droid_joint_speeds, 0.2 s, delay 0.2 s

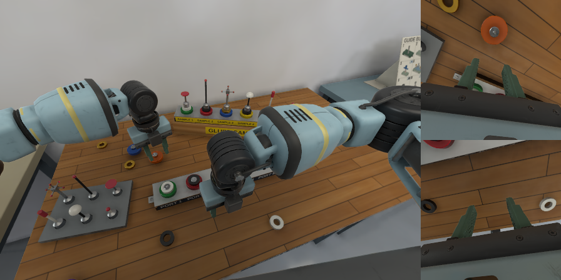R joints 110 27 -99 124 -96 84 -95, 350 -76 78, 0 -2 -100, 21 -98 2, 55. L joints 109 22 -95 79 90 -84 83, 559 108 84, -1 -1 -100, 44 -90 1, 43. Torso joints 451. Base. Head -8 45. Camera 168 -12 518, 70 -10 -71, -14 -99 0

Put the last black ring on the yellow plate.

[-0.14, -0.75, 0.01, -0.54, -0.05, 0.02, 0.21, 0.50, -0.09, -0.04, 0.07, -0.79, 0.00, 0.00, -0.75, 0.61, 0.000, 0.000, 0.000, 0.00, 0.00, 0.00]
